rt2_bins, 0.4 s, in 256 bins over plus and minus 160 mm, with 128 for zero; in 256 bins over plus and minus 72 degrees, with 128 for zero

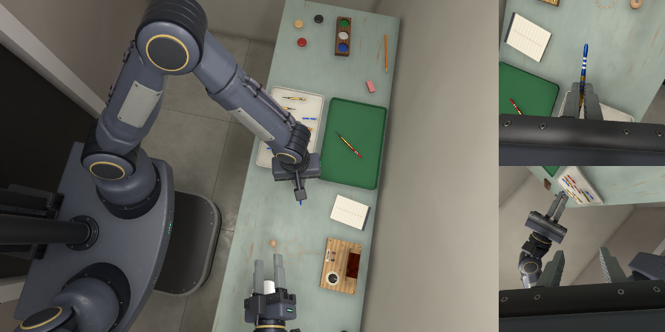R 448 34 209, -19 92 -34, -60 -39 -70, 50. L 493 250 121, 24 -15 -96, -95 -25 -20, 6. Camera 395 73 982, -5 22 -98, 98 21 0

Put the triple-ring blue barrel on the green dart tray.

0 128 128 128 128 128 128 139 169 177 100 135 141 126 255
